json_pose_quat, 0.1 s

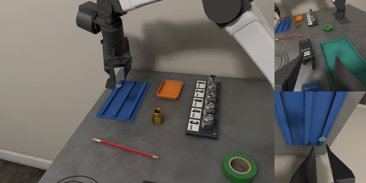R 540 -415 44, 18 -42 -89, 92 38 1, 28. L 289 70 107, -15 -90 -41, -91 29 -30, 75. Camera 264 156 427, 30 -76 -57, -95 -30 -9
{"right": {"position": [0.540, -0.415, 0.044], "rotation": [0.199, 0.541, 0.807, -0.128], "gripper": 0.028}, "left": {"position": [0.289, 0.070, 0.107], "rotation": [0.352, 0.429, -0.721, 0.415], "gripper": 0.075}}

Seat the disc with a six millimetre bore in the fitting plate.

{"right": {"position": [0.548, -0.416, 0.030], "rotation": [0.195, 0.550, 0.801, -0.132]}}
